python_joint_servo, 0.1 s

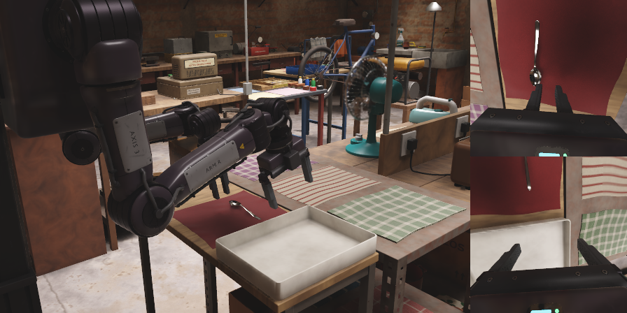R joints 2 2 -7 108 -7 -92 -76, 510 -179 121, 31 0 -95, 95 0 31, 110. L joints 11 -1 -16 90 -69 -90 -7, 467 60 54, 18 -1 -98, -98 3 -18, 25. Torso joints 866. Base. Camera -176 -902 526, 56 77 -30, 80 -59 -3
right.servo_j([0.040, 0.031, -0.120, 1.884, -0.121, -1.608, -1.324])
right.gripper.move(0.110)
left.servo_j([0.192, -0.013, -0.280, 1.566, -1.200, -1.571, -0.124])
left.gripper.move(0.025)
torso.move(0.866)
base.move(0.000, 0.000, 0.000)

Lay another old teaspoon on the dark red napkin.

right.servo_j([0.039, 0.031, -0.121, 1.884, -0.121, -1.607, -1.323])
left.servo_j([0.098, 0.060, -0.263, 1.698, -1.202, -1.532, -0.153])
